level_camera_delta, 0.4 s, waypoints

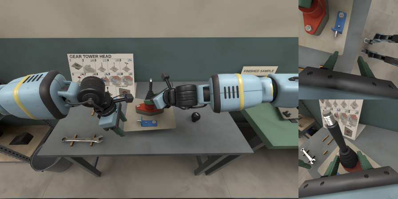R 9 394 390, -57 62 55, 71 2 71, 55. L -111 420 250, 26 96 2, 5 1 -100, 60. Base. Head 0 46. Camera 1335, 0 72 70, 100 0 0

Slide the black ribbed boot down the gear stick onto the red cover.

R501507501501500500494 L501499501500500500500 B501500500
